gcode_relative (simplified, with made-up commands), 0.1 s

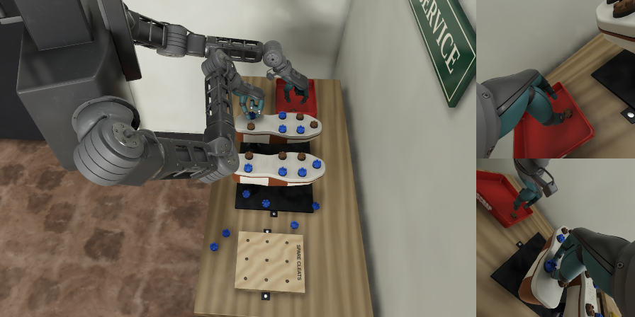R 450 123 164, 1 -29 -96, 97 -21 7, 7, tips 8 28 124, 16 56 124, 7 45 62, -10 43 56. L 657 240 72, -1 0 -100, -91 42 1, 22, tips 15 -22 124, 15 -73 125, 7 -44 74, -10 -40 66. Base. Camera 153 -757 1107, 16 60 -79, 96 -27 -1

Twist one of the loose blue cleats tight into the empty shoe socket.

T1 G91 G1 X0.0 Y0.0 Z0.0 A0.0 B0.0 C0.0 S11.2
T1 M100 (thumb) -0.1 -2.3 0.3
T1 M100 (index) -1.0 2.1 0.0
T2 G91 G1 X0.0 Y0.0 Z0.0 A0.0 B0.0 C0.0 S21.7
